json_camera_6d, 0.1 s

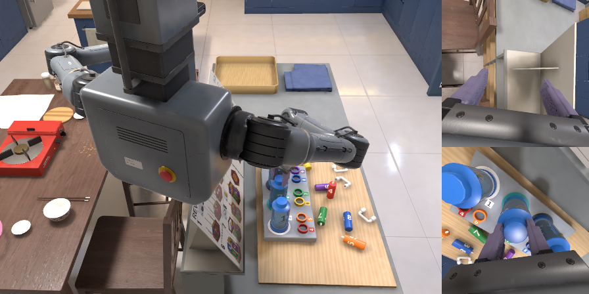R 228 125 1558, 3 76 65, -70 -45 55, 40. L -167 -257 1713, 44 37 82, 90 -15 -41, 94. Base. Camera 1304, -2 -76 -65
{"right": {"position": [0.228, 0.125, 1.558], "rotation": [-0.710, 0.473, -0.521, -0.703, -0.451, 0.550], "gripper": 0.040}, "left": {"position": [-0.167, -0.257, 1.713], "rotation": [0.029, -0.916, 0.400, 0.899, -0.152, -0.412], "gripper": 0.094}, "base": [0.000, 0.000, 0.000]}

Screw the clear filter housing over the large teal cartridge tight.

{"right": {"position": [0.227, 0.124, 1.557], "rotation": [-0.709, 0.474, -0.522, -0.705, -0.450, 0.549], "gripper": 0.055}, "left": {"position": [-0.167, -0.257, 1.713], "rotation": [0.029, -0.916, 0.400, 0.899, -0.152, -0.412], "gripper": 0.094}, "base": [0.000, 0.000, 0.000]}
